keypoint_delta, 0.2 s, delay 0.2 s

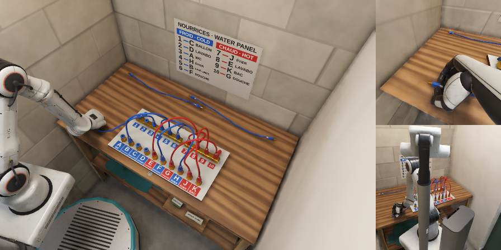R -573 1119 824, -47 87 15, 47 11 88, 9, tips 24 45 155, 25 89 157, 8 61 105, -14 57 94, -31 55 85. Base. Camera 1124, 0 80 59, 100 0 0

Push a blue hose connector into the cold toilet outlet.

R501501500504500506497498493t500505500i501493500m500500500r500500500l501500500 B500500500
